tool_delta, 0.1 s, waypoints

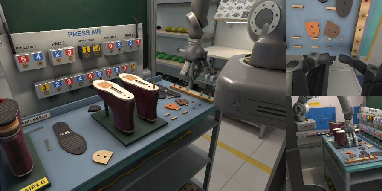R 240 324 867, 3 100 2, 77 -3 64, 19, tips 0 -22 158, 30 124 157, 0 20 160, -30 124 157. Base. Camera 479, -1 42 91, 100 2 0

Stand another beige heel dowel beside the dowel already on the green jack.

R502549526503500500499t500500500i500500500m500500500r500499501 B500500500
